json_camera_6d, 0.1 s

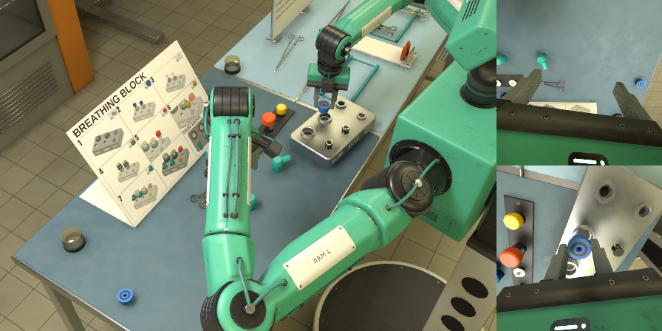R 216 -176 1565, -1 66 75, 99 12 -10, 35. L -29 30 1165, 0 67 75, -66 56 -50, 110. Base. Camera 1158, 0 -67 -75
{"right": {"position": [0.216, -0.176, 1.565], "rotation": [0.155, -0.744, 0.650, 0.988, 0.122, -0.096], "gripper": 0.035}, "left": {"position": [-0.029, 0.030, 1.165], "rotation": [0.750, 0.491, -0.443, -0.661, 0.562, -0.497], "gripper": 0.110}, "base": [0.000, 0.000, 0.000]}

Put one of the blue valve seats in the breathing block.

{"right": {"position": [0.219, -0.173, 1.563], "rotation": [0.155, -0.742, 0.652, 0.988, 0.120, -0.099], "gripper": 0.025}, "left": {"position": [-0.029, 0.030, 1.165], "rotation": [0.750, 0.491, -0.443, -0.662, 0.561, -0.498], "gripper": 0.110}, "base": [0.000, 0.000, 0.000]}
